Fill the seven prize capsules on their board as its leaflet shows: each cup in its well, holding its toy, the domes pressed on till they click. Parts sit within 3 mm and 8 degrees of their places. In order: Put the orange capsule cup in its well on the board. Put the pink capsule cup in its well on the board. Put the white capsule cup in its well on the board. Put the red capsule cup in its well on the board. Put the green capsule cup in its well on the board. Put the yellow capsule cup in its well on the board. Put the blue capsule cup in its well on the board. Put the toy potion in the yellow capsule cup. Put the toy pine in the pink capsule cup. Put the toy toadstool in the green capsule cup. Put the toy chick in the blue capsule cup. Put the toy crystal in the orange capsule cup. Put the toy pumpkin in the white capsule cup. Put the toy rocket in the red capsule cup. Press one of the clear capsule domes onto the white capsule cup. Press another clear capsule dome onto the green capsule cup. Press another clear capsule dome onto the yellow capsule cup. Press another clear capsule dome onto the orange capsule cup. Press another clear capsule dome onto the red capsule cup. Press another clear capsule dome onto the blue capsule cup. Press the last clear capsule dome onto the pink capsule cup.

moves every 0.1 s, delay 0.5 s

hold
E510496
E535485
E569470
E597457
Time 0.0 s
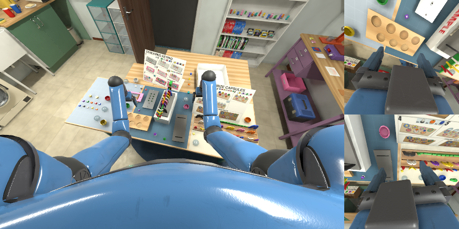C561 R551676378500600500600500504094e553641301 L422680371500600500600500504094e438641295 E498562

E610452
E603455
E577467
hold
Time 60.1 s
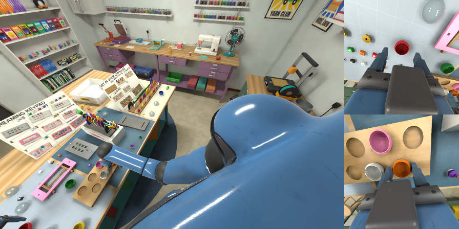C548 R404695322476597507529501596054e494646294 L321687243500600500523500597072e398638224 E460549

R500476500
R500473500
R500475500
R500481500
R501490500
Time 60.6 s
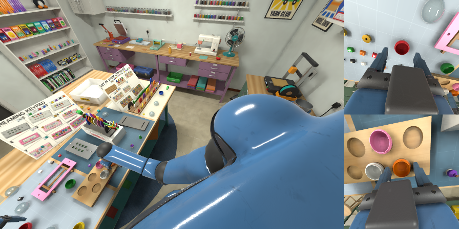C548 R404694322477597507529501596063e494646294 L321687243500600500523500597072e398638224 E460549

hold
hold
R500500500 E502500
E518500
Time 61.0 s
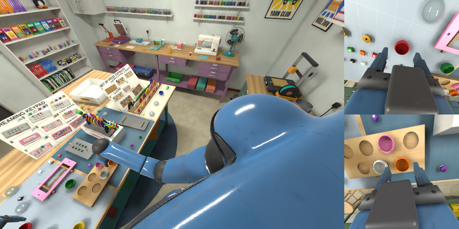C548 R404682322476597507529501596063e492645295 L321686243500600500523500597072e398638224 E460549

E547500
E581500
E606500
E616500
E606500
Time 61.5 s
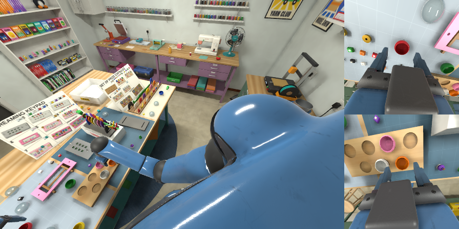C548 R404680322476597507530501596063e491644295 L321686243500600500523500597072e398638224 E460549

E580500
hold
hold
hold
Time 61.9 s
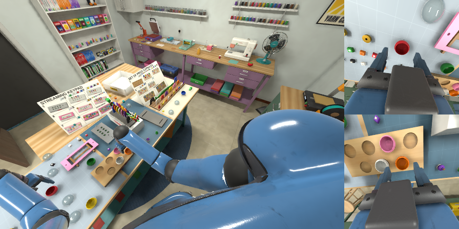C548 R425680341478597512550501587063e504644296 L327686282500600500544500590072e398638247 E473549

hold
hold
hold
hold
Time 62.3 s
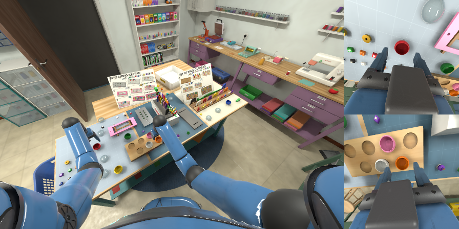C548 R478680364486597520583501556063e529644288 L364686354500600500579500561072e413638291 E499549

L501509499500500500495
L502518499500500500494
L501521500
L501519500
L501517500
